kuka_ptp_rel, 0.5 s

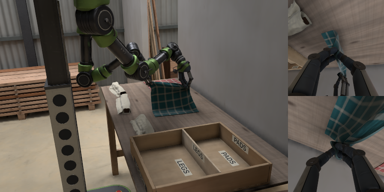R joints -38 37 67 -51 -101 -88, 631 69 166, 21 -7 -98, -45 88 -15, 0, tips 0 -6 146, 12 6 147, -12 6 148. L joints -20 -14 139 -31 -98 -102, 410 138 181, 28 -27 -92, 49 87 -10, 0, tips 0 7 147, 12 -5 148, -12 -7 147. Torso joints 711. Base. Camera -13 -1382 685, 23 91 -35, 97 -26 -4

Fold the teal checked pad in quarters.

R: PTP_REL {A1 -0.01, A2 0.46, A3 -4.74, A4 3.29, A5 7.43, A6 -1.42}
L: PTP_REL {A1 -8.46, A2 -2.52, A3 -6.20, A4 -11.37, A5 2.58, A6 12.93}
